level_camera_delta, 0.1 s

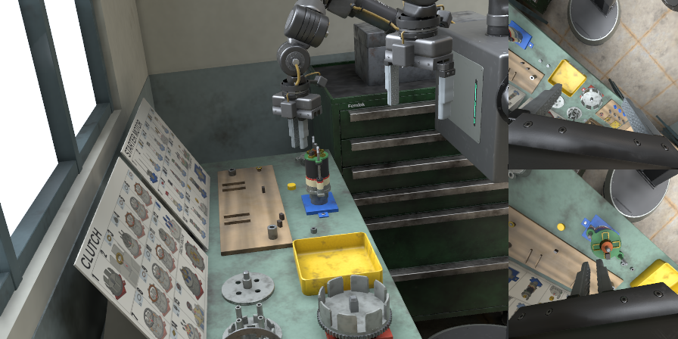R 59 515 1374, 0 100 0, 80 0 -60, 13. L 254 330 1013, 0 100 0, 53 0 -85, 110. Base. Camera 1490, -4 39 92, 99 10 0

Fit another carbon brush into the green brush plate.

R462528529500474500500 L499500500 B500500500
